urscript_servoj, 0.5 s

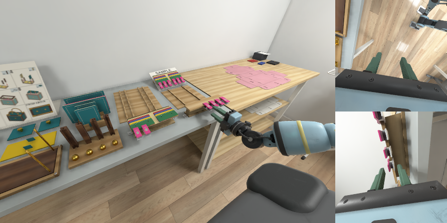R joints 89 90 -100 112 -66 -46 57, 526 -501 67, 100 -1 -1, -1 -1 -100, 34. L joints 126 79 -67 129 -71 110 -26, 355 359 212, 0 0 -100, -98 -18 0, 52. Torso joints 354. Base. Camera 207 -43 467, 68 -39 -62, -50 -87 0
servoj([1.5556, 1.5738, -1.7373, 1.9558, -1.1450, -0.7942, 0.9936]) # right
rq_move(176) # right
servoj([2.1922, 1.3739, -1.1734, 2.2489, -1.2387, 1.9240, -0.4464]) # left
rq_move(136) # left
set_torso([0.354])
set_base([0.000, 0.000, 0.0000])

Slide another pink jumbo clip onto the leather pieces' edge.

servoj([1.5669, 1.5074, -1.7061, 1.8909, -1.0877, -0.7604, 0.9631]) # right
